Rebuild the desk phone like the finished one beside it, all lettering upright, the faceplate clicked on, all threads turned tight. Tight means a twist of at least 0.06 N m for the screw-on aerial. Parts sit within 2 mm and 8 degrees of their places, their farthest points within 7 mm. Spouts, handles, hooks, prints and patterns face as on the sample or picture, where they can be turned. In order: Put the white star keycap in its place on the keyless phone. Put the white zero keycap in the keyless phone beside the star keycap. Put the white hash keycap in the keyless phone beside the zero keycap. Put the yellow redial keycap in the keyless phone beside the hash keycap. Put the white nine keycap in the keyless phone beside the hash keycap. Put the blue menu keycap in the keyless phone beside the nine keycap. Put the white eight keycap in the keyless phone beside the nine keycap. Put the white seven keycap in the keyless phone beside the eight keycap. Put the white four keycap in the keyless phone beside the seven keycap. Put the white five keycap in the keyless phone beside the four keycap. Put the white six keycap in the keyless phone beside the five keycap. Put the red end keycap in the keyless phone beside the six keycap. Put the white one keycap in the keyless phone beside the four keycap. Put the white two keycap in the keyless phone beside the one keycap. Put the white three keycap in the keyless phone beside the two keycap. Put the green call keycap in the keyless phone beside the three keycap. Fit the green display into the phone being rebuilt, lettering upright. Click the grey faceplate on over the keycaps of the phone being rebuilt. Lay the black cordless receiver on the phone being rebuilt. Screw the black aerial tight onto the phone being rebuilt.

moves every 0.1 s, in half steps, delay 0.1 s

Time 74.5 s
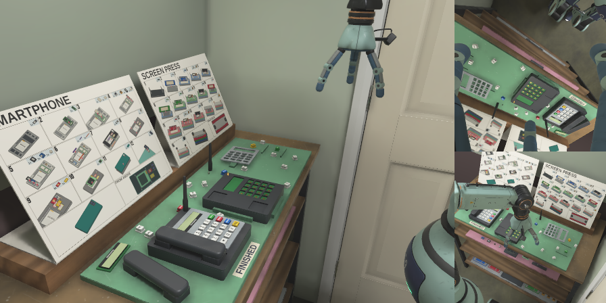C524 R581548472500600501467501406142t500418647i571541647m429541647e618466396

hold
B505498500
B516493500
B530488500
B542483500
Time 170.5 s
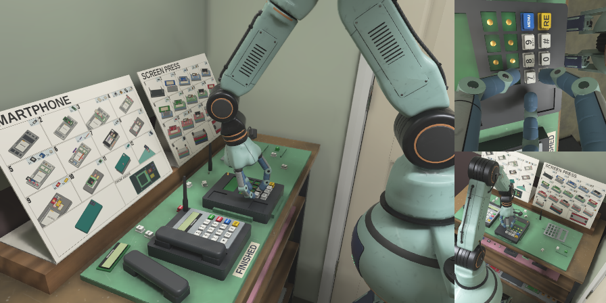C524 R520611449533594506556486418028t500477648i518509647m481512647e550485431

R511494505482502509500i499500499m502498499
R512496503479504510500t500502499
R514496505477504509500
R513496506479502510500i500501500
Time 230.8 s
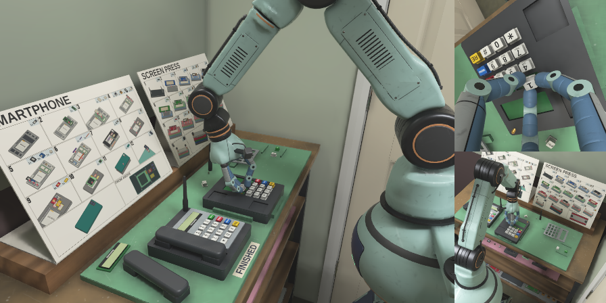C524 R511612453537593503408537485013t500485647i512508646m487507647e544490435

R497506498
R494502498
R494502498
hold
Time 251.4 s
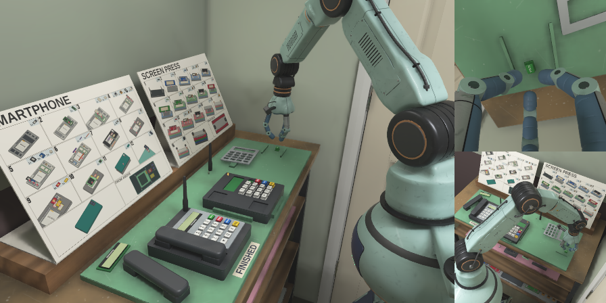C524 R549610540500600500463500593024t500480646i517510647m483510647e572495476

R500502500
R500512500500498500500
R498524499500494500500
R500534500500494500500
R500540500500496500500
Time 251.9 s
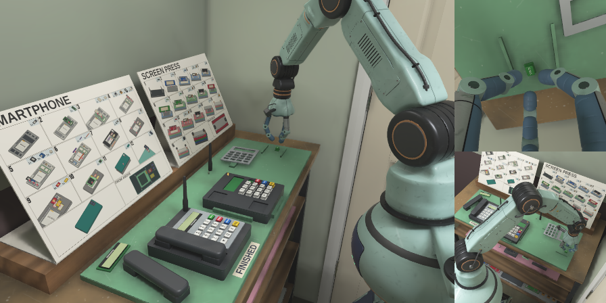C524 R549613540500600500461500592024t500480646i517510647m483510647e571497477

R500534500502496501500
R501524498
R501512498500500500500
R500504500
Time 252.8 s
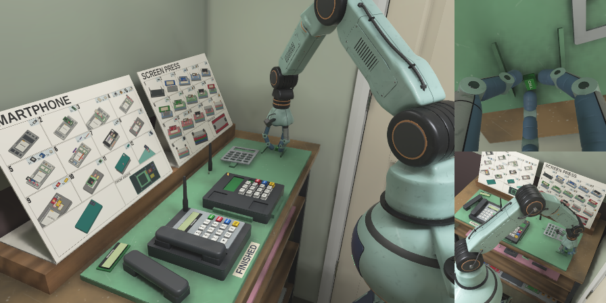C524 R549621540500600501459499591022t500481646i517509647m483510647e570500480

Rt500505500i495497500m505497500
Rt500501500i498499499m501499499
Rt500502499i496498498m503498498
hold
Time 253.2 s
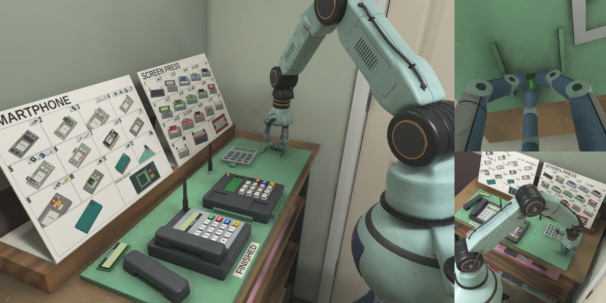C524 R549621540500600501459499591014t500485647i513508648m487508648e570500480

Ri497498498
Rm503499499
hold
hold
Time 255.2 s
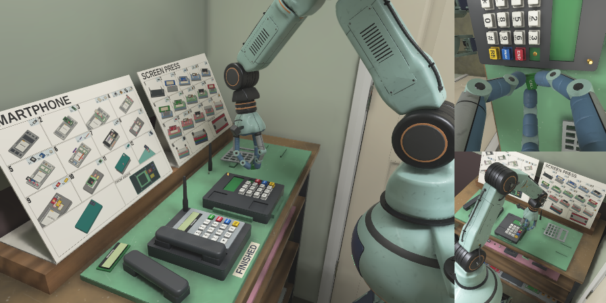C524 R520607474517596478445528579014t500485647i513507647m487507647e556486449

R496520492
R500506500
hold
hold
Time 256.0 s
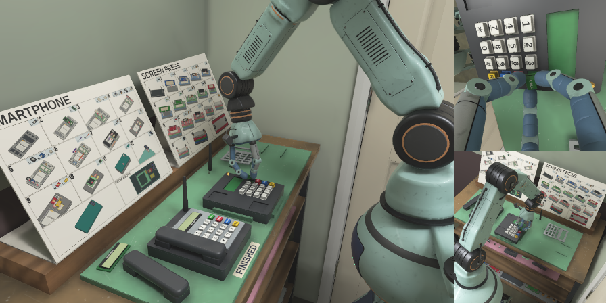C524 R519612470518595475457530585014t500485647i513507647m487507647e553488449

R500508500
R500508500
R499506504
R498502506
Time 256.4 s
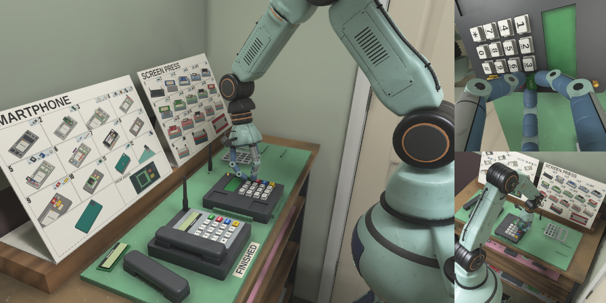C524 R519613469518595475460530587014t500485647i513507647m487507647e553489450

R498502506t500503498i497500499m502499499
hold
R499502502
hold
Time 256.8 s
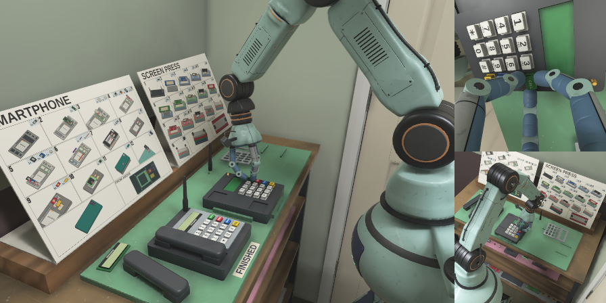C524 R519614470518595475460530587013t500485647i513506646m487507647e553490450

hold
Rt500501500i499500500m501500500
Rt500501500i500500501m501500500
Rt500498500i502501500m498501500
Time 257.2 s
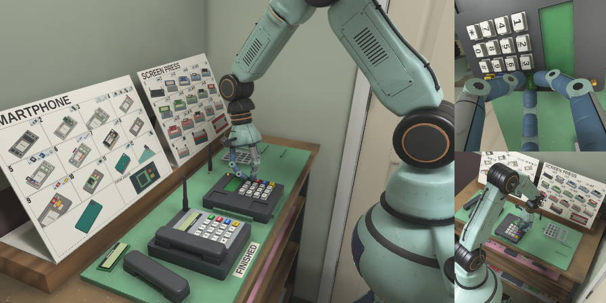C524 R519614470518595475460530587014t500484647i513506646m487507647e552490450

Rt500496500i504502500m496502500
Rt500497499
hold
Ri503502501
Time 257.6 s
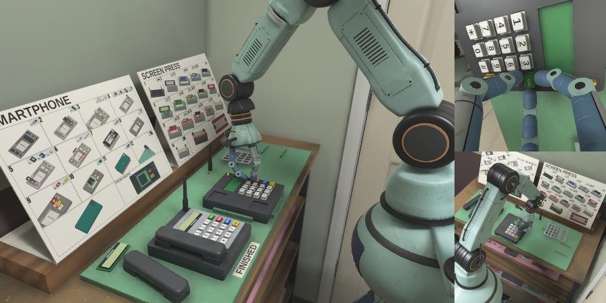C524 R519614470518595475460530587018t500481647i514506646m485508646e552490450

Ri503503501m498502500
Ri503503501
Ri503503501
Ri503503502m498502501
Ri503503502
Ri504503502m500500501
R500490500m501499500
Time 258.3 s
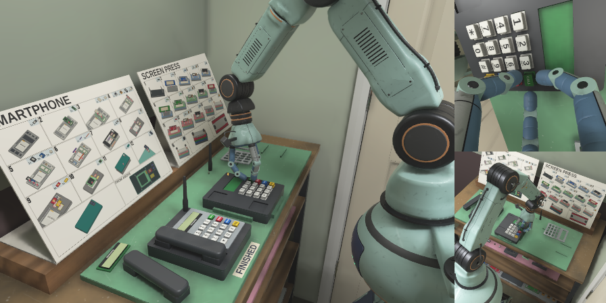C524 R519614471518595475460530587023t500480646i516507646m482511647e552490450

R500466500
R505432496503500502500i501501500
R516400491510500507500i499500500
R532390485518500512500i498500500
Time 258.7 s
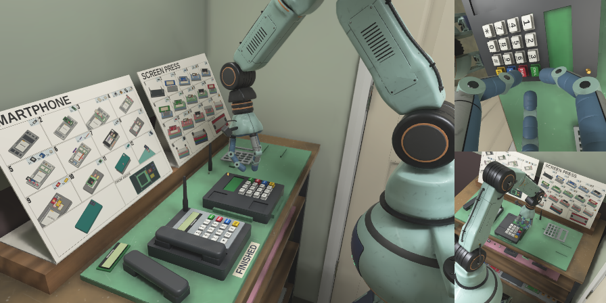C524 R519603470516596477460527587025t500480646i519510647m483510647e557485447

R549408478526500518500i498500500
R551442474528500519500
R541484479523500516500
R523508487515500510500
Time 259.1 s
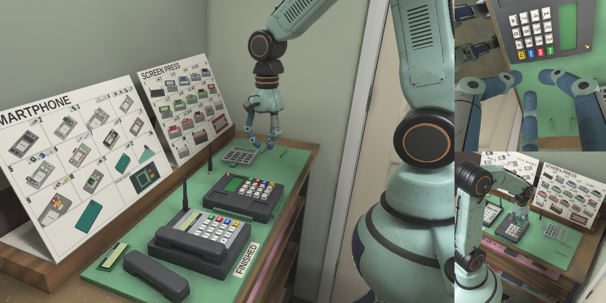C524 R529586466502600496458504590024t500480646i517510647m483510647e579470430

R508508496
hold
hold
hold
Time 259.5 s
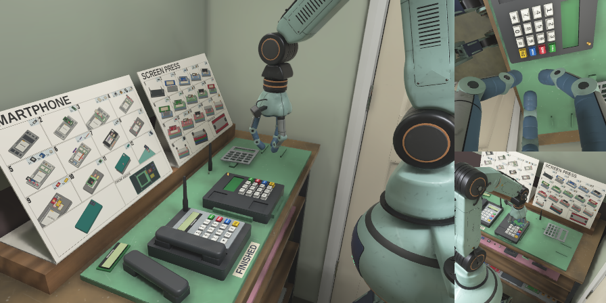C524 R531588465499600501458499591023t500480646i517510647m483510647e584469426

B500502500
B500507500
B501514500
B502522500
B502527500
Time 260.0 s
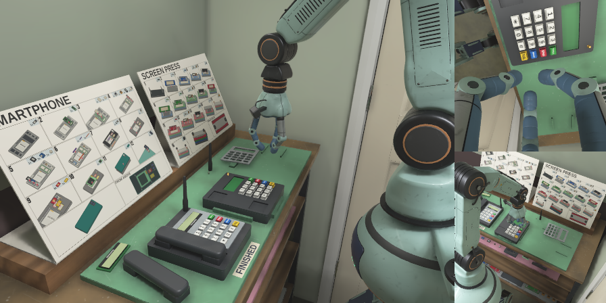C524 R530588463499600500458499591023t500480646i517510647m483510647e583469423

B502531500
B502532500
B503531500
B502528500
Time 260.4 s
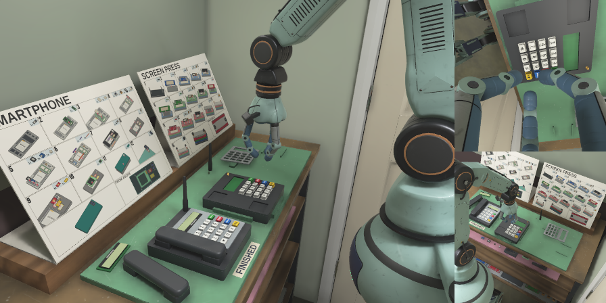C524 R525588450499600500458499591023t500480646i517510647m483510647e578469411

B502524500
B501519500
B501512500
hold
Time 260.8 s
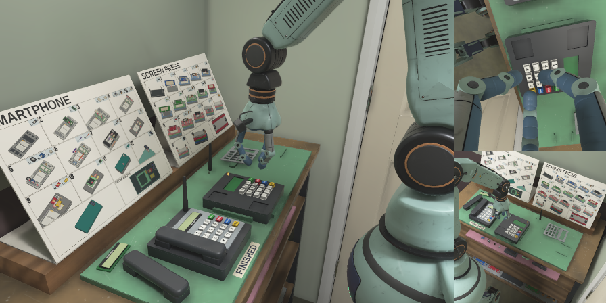C524 R520588440499600501458499591023t500480646i517510647m483510647e573469401

hold
hold
hold
hold
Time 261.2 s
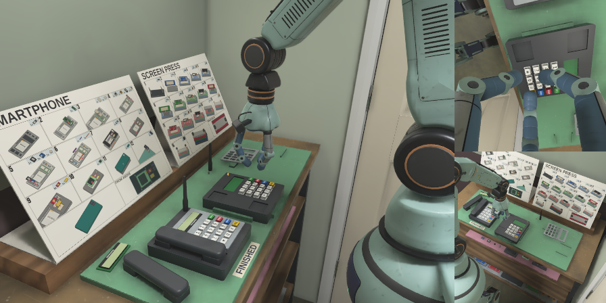C524 R520588440499600500458499591023t500480646i517510647m483510647e573469400

hold
hold
R500498500t500499501i501501500m499501500
R498486499t500487501i511507500m488507500
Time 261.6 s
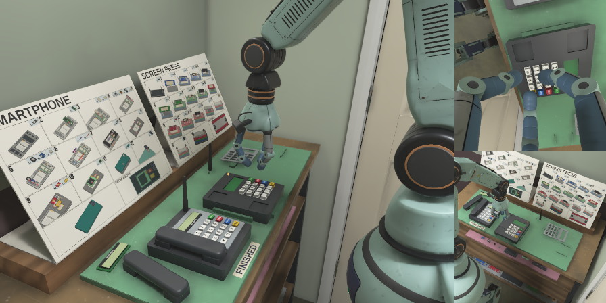C524 R520588439499600500458499591023t500480646i517510647m483510647e573469400

R490474493500496500500t500475501i521512500m478513500
R463478477499486494500t500471500i525514500m474515500
R433488459497476491500
R416494450495472489500
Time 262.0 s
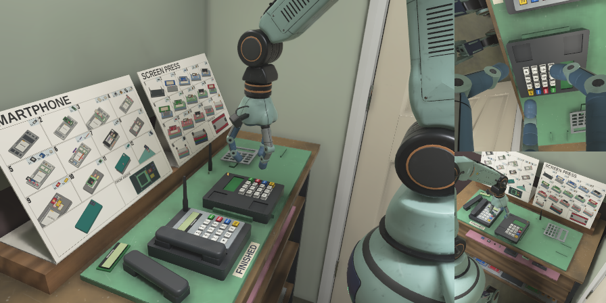C524 R516584437501600500453500588065t500458648i534520648m465520647e573468399

R412498448495470489500
R414502449493470488500
R414504449492470490500
R412508448492470490500
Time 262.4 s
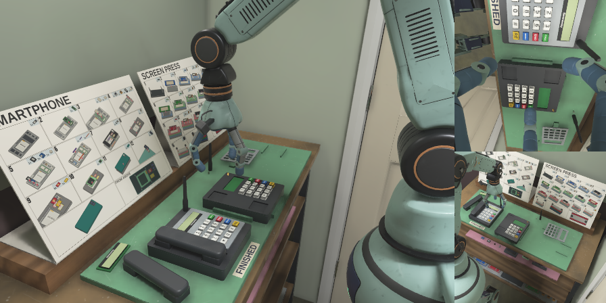C524 R498583426510599498435508576087t500448647i544525647m455526647e559473402

R415514447491470492500
R415518447491470492500
R416522450491472492500
R416528450491472492500
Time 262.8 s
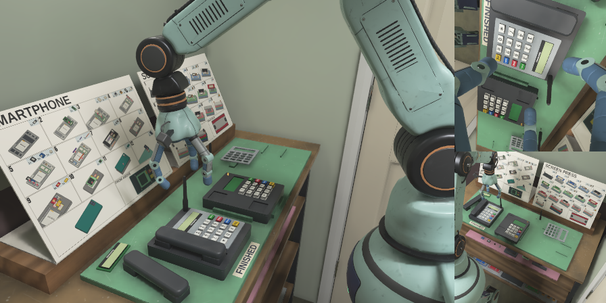C524 R479585414519598496421518558087t500448647i544525647m455526647e541482402

R416532450488472492500
R418534449488472492500
R422540451488474492500
R428552456490478493500
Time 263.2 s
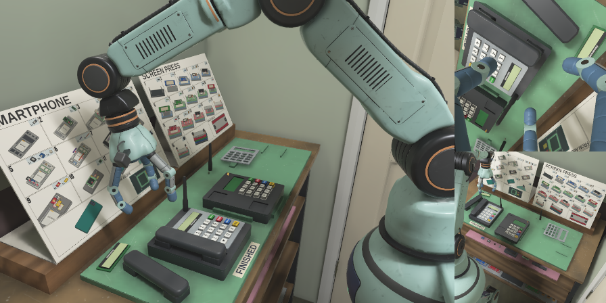C524 R461591403528596494412528538087t500448647i544525647m455526647e523498399

R442562465491482496500
R465556481494488498500
R487542494
R498520499
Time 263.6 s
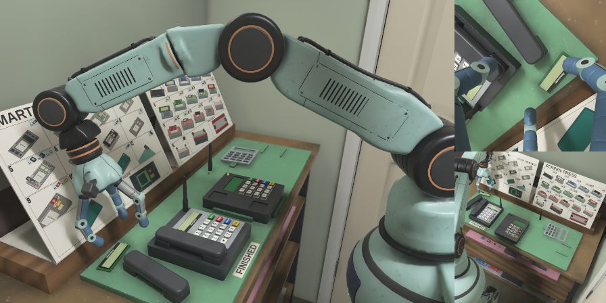C524 R448603395533594492409534524087t500448647i544525647m455526647e510518396

hold
hold
R500516500
R502532501
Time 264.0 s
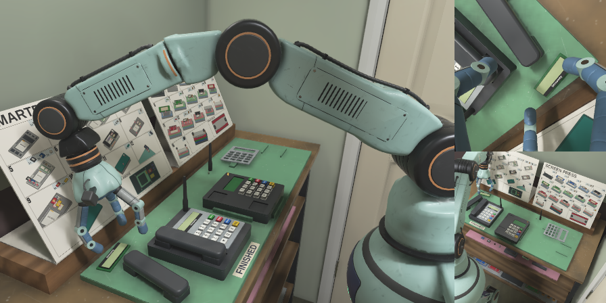C524 R448606395533594492409534524087t500448647i544525647m455526647e509519396

R502542501
R500544500
R500536500
R500522500
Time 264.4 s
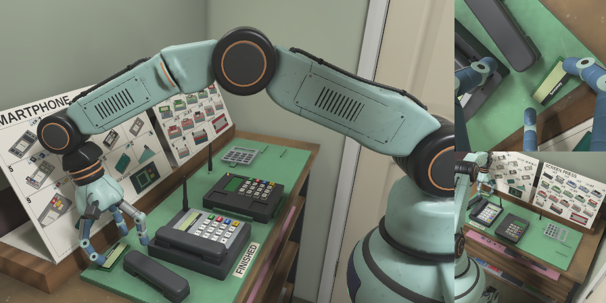C524 R448614395533594492409534524087t500448647i544525647m455526647e507523396

R500508500
hold
R500500500
hold
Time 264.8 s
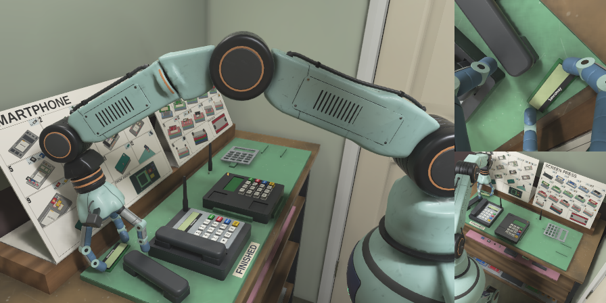C524 R448617395533594492409533524087t500448647i544525647m455526647e507524396

Ri492495500m508495500
hold
Rm508495500
Ri494498499m507497500
Ri492498499m509497499
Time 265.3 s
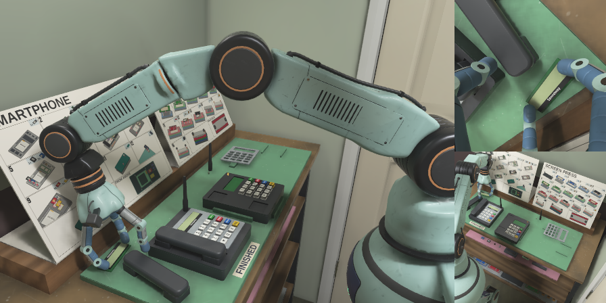C524 R448617395533594492409533524079t500448647i540521647m460522647e507524396

Ri490499499m510498499
Ri489499499
Ri489500499m511500499
Ri488501499m512501499
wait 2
R500488500
R500468500
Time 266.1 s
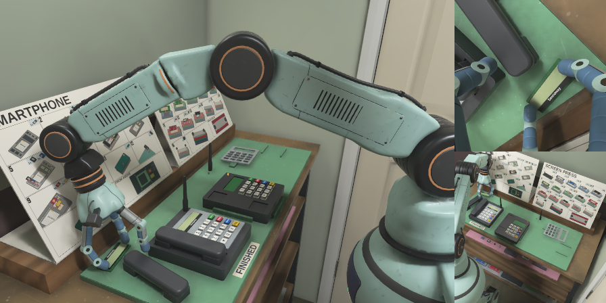C524 R448617395532594492409533524079t500448647i539522648m460522648e507524396

R502436504503506499500
R509412511506514502500
R522414527515534503500
R533432544521554505500
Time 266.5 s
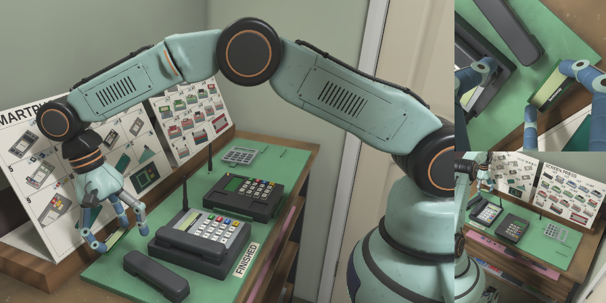C524 R449605396531595493410532529080t500448647i539524648m460524648e511516397

R539452553523564506500
R541460554524568504500
R541464554523570506500
R541466554522570507500
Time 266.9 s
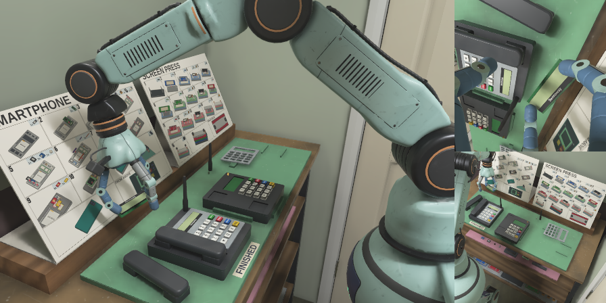C524 R457593407525597495433520571080t500448647i539524648m460524648e521500401

R544466556522570507500
R542470555519570508500
R541476554518572510500
R541480557516574508500
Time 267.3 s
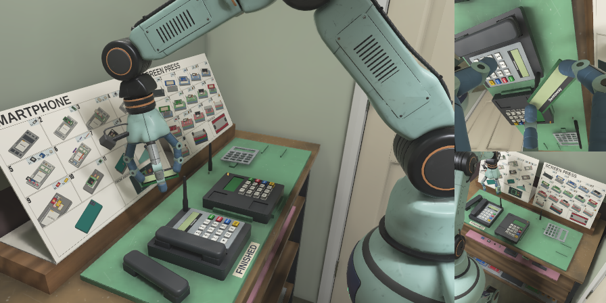C524 R466586419516599499479505598080t500448647i539524648m460524648e533489404

R543486558515574510500
R543492558514574512500
R542496555511574512500
R542502555510574514500
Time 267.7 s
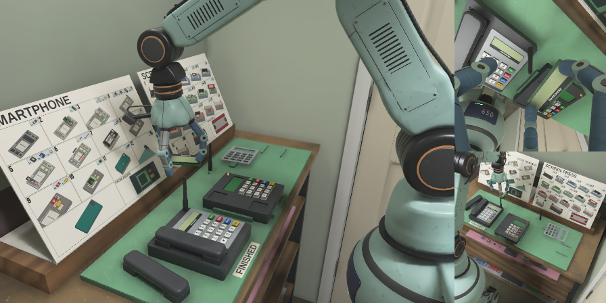C524 R475583432508600503535495594080t500448647i539524648m460524648e544482406

R544508556508574513500
R544514556508574513500
R541518557505572513500
R541522554504572515500
